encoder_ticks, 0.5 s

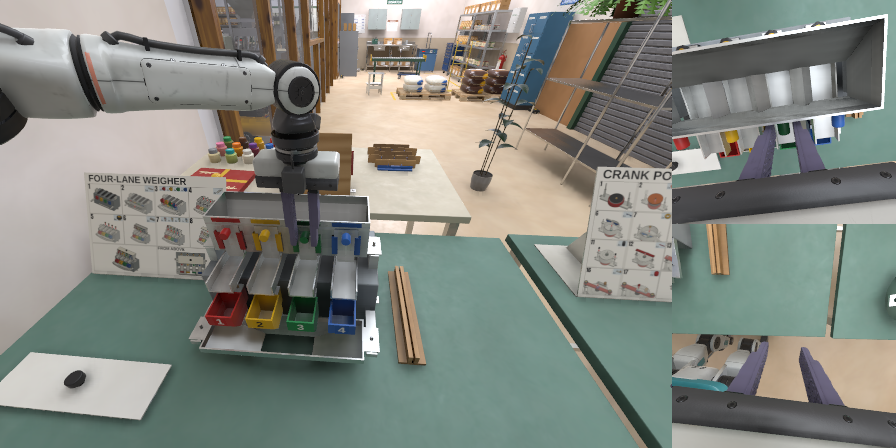R joints 94 77 -64 125 108 -113 52, 320 -334 1094, 0 0 -100, 0 -100 0, 49. L joints 118 26 -116 82 117 -83 55, 516 150 1055, -1 1 -100, 12 -99 -1, 28. Torso joints 392. Base. Head 11 37. Camera 155 17 1375, 78 15 -60, 19 -98 0
3112,2923,1315,3475,3280,765,2644,49,3394,2341,730,2980,3381,1107,2676,28,392,0,0,2048,2175,2470

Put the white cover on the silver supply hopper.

3114,2921,1315,3475,3281,763,2647,49,3453,2392,728,3021,3404,1071,2654,27,392,0,0,2048,2174,2470
